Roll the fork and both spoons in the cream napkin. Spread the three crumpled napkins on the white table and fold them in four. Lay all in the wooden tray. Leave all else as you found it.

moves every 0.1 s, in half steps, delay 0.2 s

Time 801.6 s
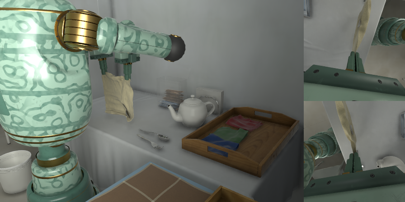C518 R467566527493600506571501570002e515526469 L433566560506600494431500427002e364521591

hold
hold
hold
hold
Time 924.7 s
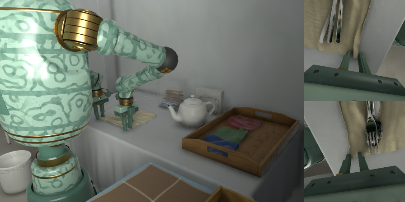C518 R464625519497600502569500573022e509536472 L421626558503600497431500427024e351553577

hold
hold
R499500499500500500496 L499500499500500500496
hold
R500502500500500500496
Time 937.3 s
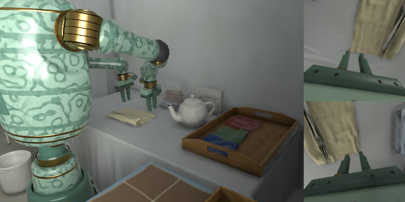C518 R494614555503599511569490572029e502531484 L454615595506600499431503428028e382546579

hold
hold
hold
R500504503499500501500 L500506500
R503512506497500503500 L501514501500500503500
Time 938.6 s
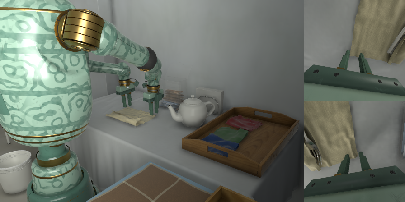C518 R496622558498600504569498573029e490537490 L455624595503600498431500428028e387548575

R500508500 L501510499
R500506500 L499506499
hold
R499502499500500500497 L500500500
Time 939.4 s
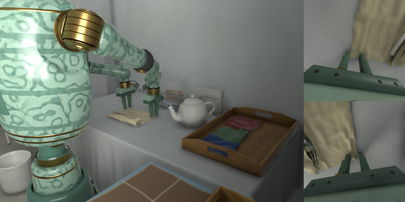C518 R496625558498600504569498572026e487539491 L455626595503600498431500428028e388549574

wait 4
L499500501
hold
hold
hold
R499502499501500499497 L500500500500500500495
hold
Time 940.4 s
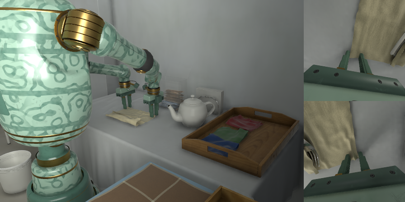C518 R496625558498600504569498572026e486539491 L455626595503600498431501428028e388549574

hold
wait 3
R500502500500500500500
hold
hold
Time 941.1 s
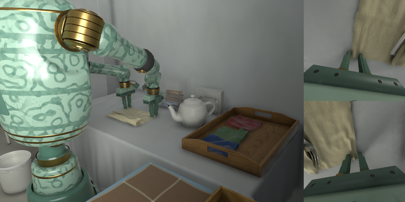C518 R496625558499600505569497572023e487539491 L455626595503600498431500428023e388549574

hold
hold
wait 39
R500502500500500500495 L500500500500500500495
hold
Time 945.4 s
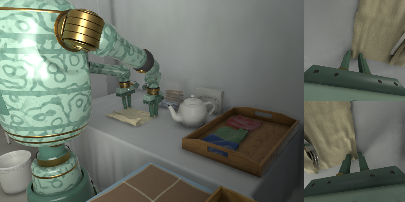C518 R496625558499600504569498572023e487539491 L455626595503600498431500428023e388549574

hold
hold
R500502500501500499495 L500500500500500500495
hold
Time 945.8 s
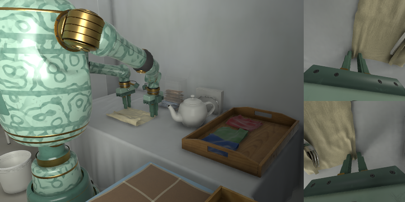C518 R496625558499600504569498572018e486539491 L455626595503600498431500428018e388549574

hold
hold
R499502499500500500496 L500500500500500500496
hold
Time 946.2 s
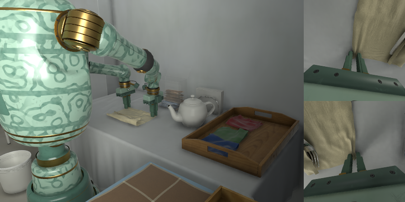C518 R496625558499600504569497572013e487539491 L455626595503600498431500428013e388549574

hold
hold
R501502499500500500497 L499500499501500499497
hold
R499502499500500500505 L500502500500500500504
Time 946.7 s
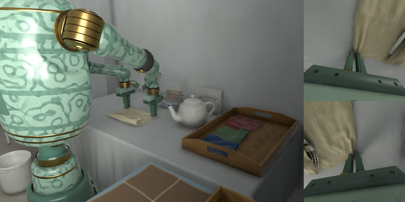C518 R496625558499600504569497573008e487539491 L455626595503600498431500428009e388549574

hold
L499502499500500500497
L499500499
R500502500500500500497
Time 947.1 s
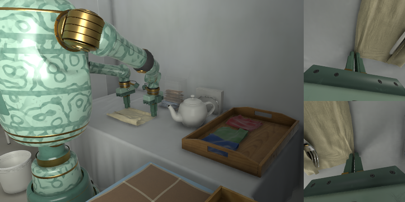C518 R496625558499600504569497573005e487539491 L455626595503600498431501428005e388549574

hold
hold
hold
hold
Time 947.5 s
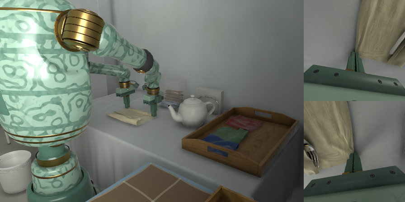C518 R496625558499600504569497573002e486539491 L455626595503600498431501428002e388549574

R499502499500500500504
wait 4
R500496497501500501500 L499496499
R498490496 L500488497
R498480496 L498480496497500500500
R497472494501500501500e535476487 L494474494
R496468493 L493470493
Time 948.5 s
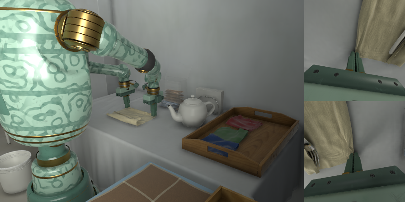C518 R496624558499600505569497572002e489539490 L455625595503600498431501428002e387549575

R494470492501500501500 L494470492499500499500
R493470490 L493470490
R494470489 L491470489
R491470486 L488470489
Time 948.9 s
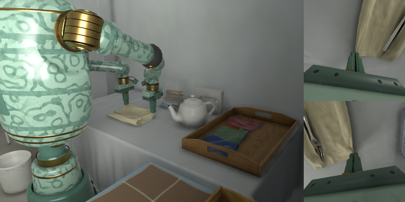C518 R495618557498600506569497572002e496534487 L454619594504600497431500428002e384548577

R487468485 L488470486
R487470482 L487470485
R487472482 L485472483
R485474483 L484474482499500501500
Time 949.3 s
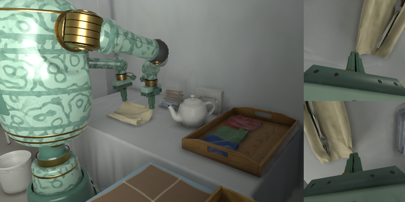C518 R493612554498600507569496572002e502529484 L452613591504600497431500428002e379546580

R485474483 L484476482
R484476479 L483476481
R484478479 L483478481
R484482479 L483482481
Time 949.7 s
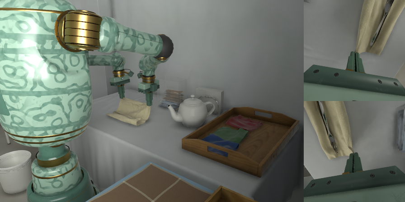C518 R490606551498600506569496572002e506525481 L449607588504600496431500427002e375544582

R484484479 L481484479
R481486479 L480486481500500500500
R480488478e511482488 L478488479501500499500
R480490475501500501500e512486487 L477490478500500497500
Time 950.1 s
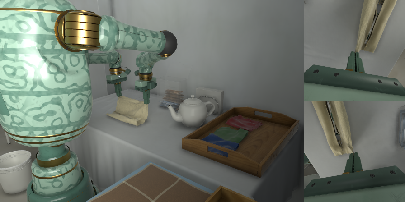C518 R487602546498600507569496572002e509522479 L445603584504600496431500428002e371542583

R481490476e511488488 L480490478501500496500
R485492481 L484492482
R490494487 L488496489501500499500
hold
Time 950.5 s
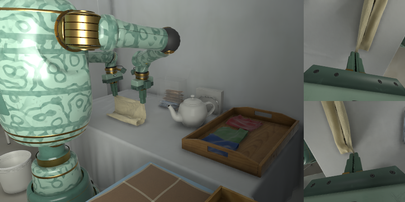C518 R482600542498600508569496572002e511519476 L441601579506600497431502428002e365542584

L497498497
L499498499
R500500497501500501500
hold
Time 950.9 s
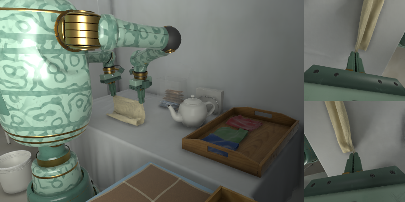C518 R481599540497600507569496572002e512518476 L439600577507600497431503428002e363542584

hold
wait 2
R499498499
R496496496 L496498496501500499500
R493494493501500499500 L491496492
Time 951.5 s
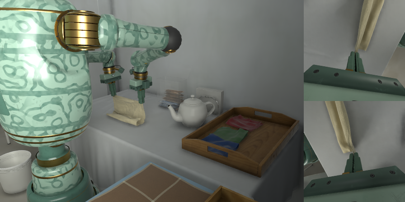C518 R481599540497600508569496572002e512519475 L439600578507600497431503428002e363542584

R488494486503500497500 L487494488503500497500
R485492481504500496500 L483494483504500496500
R481492479504500496500 L481494479504500496500
R481494479503500494500 L478496479504500496500
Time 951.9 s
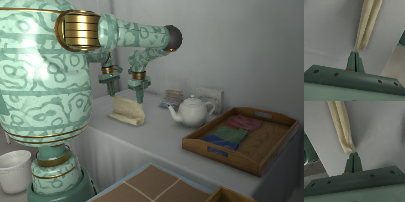C518 R479598538498600509569494572002e513518475 L437600576509600499431505428002e361541584

R481498479503500494500 L480500481506500497500
R481502479504500496500 L480502481506500497500
R481504479504500496500 L480504481504500496500
R480508478506500494500 L481508479506500494500
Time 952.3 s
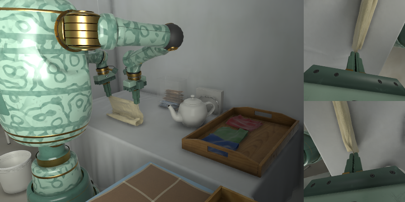C518 R475598534502599512569490572002e514516474 L433599571512599502432510428002e356542584

R481510479506500494500 L480512481506498494500
R481510479506500494500 L481512482507500496500
R483510481506500494500 L481512482507500496500
R484514479506500494500 L481514482506500494500
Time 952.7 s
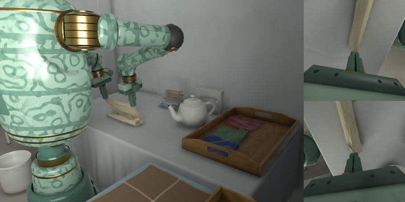C518 R471600530506598517568484571002e514517473 L429601567516598506433516428002e351543583

R483518481504500496500 L481518482504500496500
R484518482504500496500 L483522483506500497500
R487520485504500496500 L486522486506500497500
R487522485504500496500 L487522488504500496500
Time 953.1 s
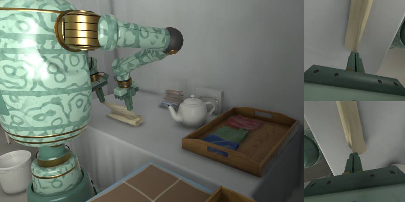C518 R467603526509597520568479571002e513520473 L425605563520598510433521429002e347544581

R488524486 L487524488504500496500
R490526487503500497500 L488526489
R491526489503500497500 L490528490503498497500
R493526490503502497500 L491528492
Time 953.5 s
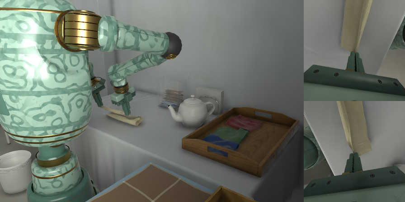C518 R465608523511597523567476570002e512524474 L423610560523597513434525430002e343547579

R494522492 L493522493503500497500
R497516494501500499500 L494514494
L497506497
hold
